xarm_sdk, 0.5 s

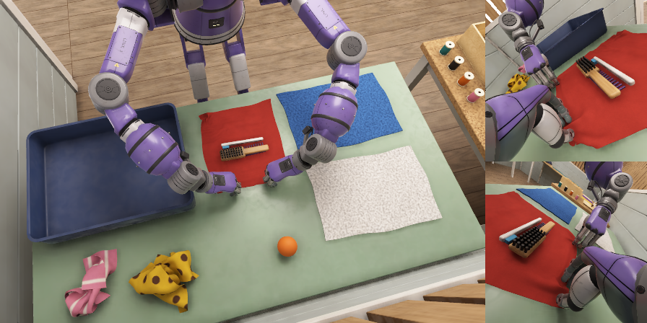R 565 -105 15, 0 0 -100, 8 100 0, 23, tips 15 28 124, 21 66 125, 4 66 125, -13 66 122. L 569 72 14, 0 -1 -100, -1 100 -1, 12, tips 15 -34 123, 21 -61 125, 4 -61 125, -13 -58 122. Base. Camera 883 -133 1040, -36 10 -93, 25 97 1
right.set_servo_cartesian([564.9, -105.0, 15.0, -179.9, 0.1, 175.4])
right.set_gripper_position(205)
right.move_thumb(15.3, 27.5, 124.5)
right.move_index(20.9, 65.8, 125.3)
right.move_middle(4.4, 65.7, 124.9)
right.move_ring(-12.6, 66.3, 121.7)
left.set_servo_cartesian([568.8, 71.7, 14.3, -179.7, 0.0, -179.2])
left.set_gripper_position(105)
left.move_thumb(15.2, -34.1, 123.1)
left.move_index(20.9, -60.7, 124.8)
left.move_middle(3.9, -61.4, 124.8)
left.move_ring(-12.7, -57.9, 121.6)
base.move(0.0, 0.0, 0.0)

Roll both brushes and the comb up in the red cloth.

right.set_servo_cartesian([564.6, -103.2, 11.5, -180.0, -0.2, 175.6])
right.set_gripper_position(106)
right.move_thumb(15.3, 32.5, 124.3)
right.move_index(20.9, 58.7, 125.5)
right.move_middle(4.4, 60.0, 125.3)
right.move_ring(-12.6, 60.0, 121.7)
left.set_servo_cartesian([569.4, 70.3, 12.2, -179.8, -0.1, -179.2])
left.set_gripper_position(0)
left.move_thumb(18.3, -59.8, 112.3)
left.move_index(19.9, -46.3, 119.2)
left.move_middle(4.4, -53.1, 121.7)
left.move_ring(-12.7, -57.0, 121.6)
base.move(-0.2, 0.0, 0.0)
